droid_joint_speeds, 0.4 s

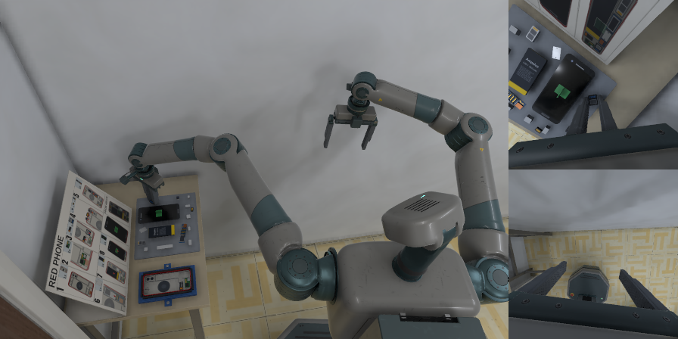R joints 107 10 -87 81 -75 98 -108, 618 23 289, 0 0 -100, 0 -100 0, 128. L joints 96 23 114 63 73 69 64, 534 747 20, 0 1 -100, 56 83 1, 21. Torso joints 643. Base. Camera -321 378 1225, 65 -2 -76, 2 -100 4

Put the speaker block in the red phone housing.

[0.00, 0.00, 0.00, 0.00, 0.00, 0.00, 0.00, 0.00, 0.07, 0.00, 0.01, 0.03, -0.07, -0.01, 0.00, 0.87, 0.001, 0.000, 0.000, 0.000]
